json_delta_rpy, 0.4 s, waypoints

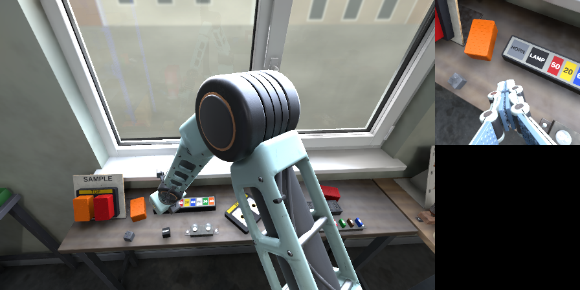R 389 455 141, 26 41 -87, 84 -54 -1, 0. Base. Camera 5 154 776, 78 17 -60, 22 -98 0

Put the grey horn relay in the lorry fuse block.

{"arm": {"position": {"x": -23.8, "y": 34.1, "z": -25.0}, "rotation": {"roll": 7.4, "pitch": -3.2, "yaw": 12.2}, "grip": 0.31}, "base": {"forward": -0.1, "left": 0.0, "turn_left": 0.0}}
